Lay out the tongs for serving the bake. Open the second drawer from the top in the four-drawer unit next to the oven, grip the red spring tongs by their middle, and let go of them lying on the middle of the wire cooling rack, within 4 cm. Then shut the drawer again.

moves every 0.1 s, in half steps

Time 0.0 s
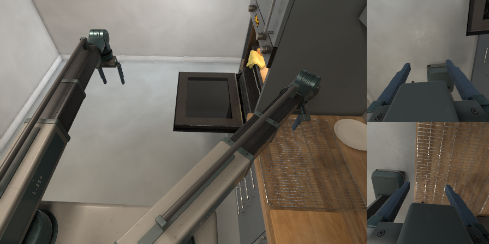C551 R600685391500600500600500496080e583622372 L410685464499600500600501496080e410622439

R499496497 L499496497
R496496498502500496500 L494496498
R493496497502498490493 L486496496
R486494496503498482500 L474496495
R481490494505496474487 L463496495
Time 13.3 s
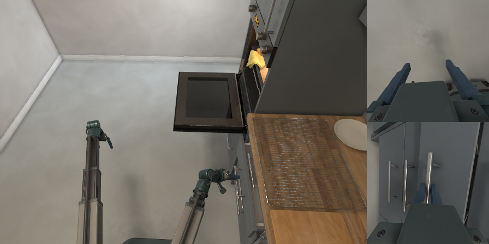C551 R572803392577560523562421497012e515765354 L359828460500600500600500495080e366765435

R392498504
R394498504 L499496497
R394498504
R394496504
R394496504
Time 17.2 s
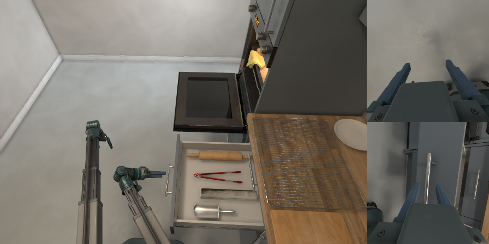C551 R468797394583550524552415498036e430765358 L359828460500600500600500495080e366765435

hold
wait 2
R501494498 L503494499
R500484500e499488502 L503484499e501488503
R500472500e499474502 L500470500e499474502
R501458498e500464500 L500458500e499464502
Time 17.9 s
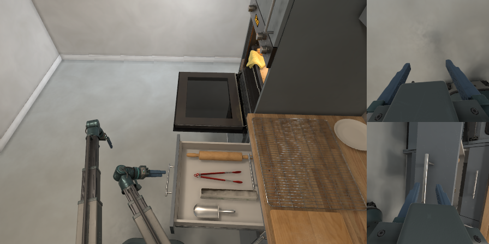C551 R468794395583550524552415497036e430762359 L359825460500600500600500495080e366762435

R501448498e498458499 L501446498e499458502
R501440498e496456500 L501438498e500456500
R501444498e498456499 L501440498e499456502
R501448498e498458499 L501440498e499458502
R501448498e500458500 L501440498e499458502
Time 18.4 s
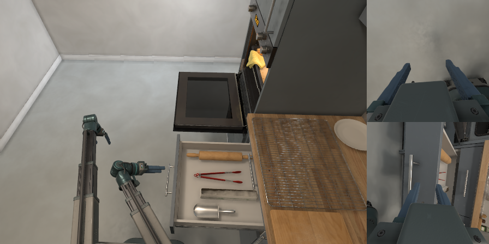C551 R468780394584549524551414497036e430750359 L359813460500600500600500495080e366750435

R501448498e500458500 L500438500e499458502
R501448498e499456502 L500438500e499456502
R501450498e499456502 L501440498e499456502
R501448498e499458502 L501440498e499458502
R503448499e499456502 L501440498e499456502
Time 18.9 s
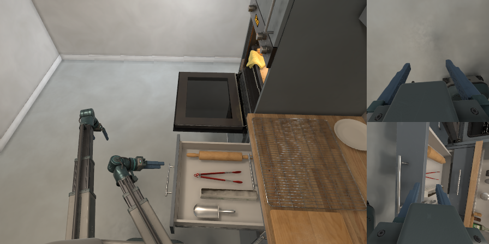C551 R468769394584549524551414497036e430737358 L359801460500600500600500495080e366737435

R501456498e501458503 L501446498e499458502
R500466500e504462502 L501458498e499462502
R501482498e501480503 L501476498e499480502
R503494499
hold
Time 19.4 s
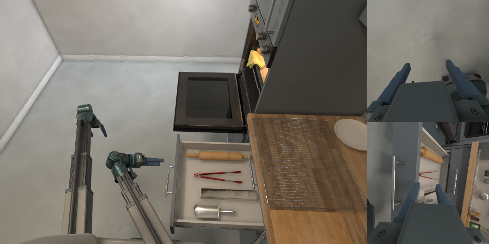C551 R468761394583550524552415498036e430729359 L359792460500600500600500495080e366729435

hold
hold
R511498496504504502500
R525500493507510503503
R543506490512516507500
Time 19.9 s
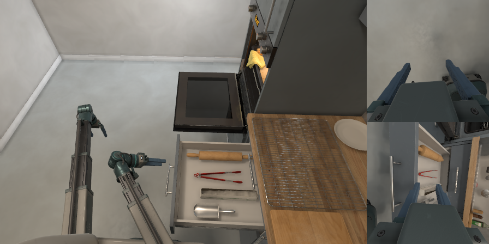C551 R471762394583551521554416492036e432730359 L359793460500600500600500495080e366730435

R556510487515522511505
R565512485519526512500
R567512485521526511508
R565512486521526511500
R562514487519526512500
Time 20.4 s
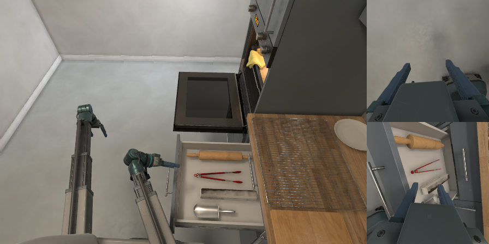C551 R489766390581558511557427463044e447730360 L359793460500600500600500495080e366730435

R559514488519526512500
R559516488520528513504
R559516490520528513500
R557514494519526511500
R554516495519526511500
